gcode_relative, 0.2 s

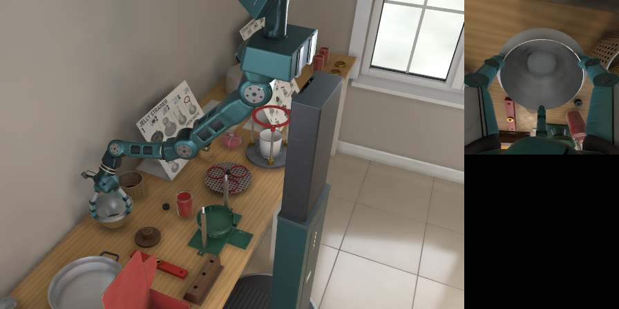R 573 223 910, 1 0 -100, -34 -94 0, 135, tips 0 -76 154, 65 37 154, -66 38 154. Base. Camera -437 1145 2144, 37 -70 -61, -88 -47 0

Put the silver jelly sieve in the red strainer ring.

G91 G1 X-7.7 Y-16.8 Z29.8 A0.9 B-1.6 C-1.2 S119.7
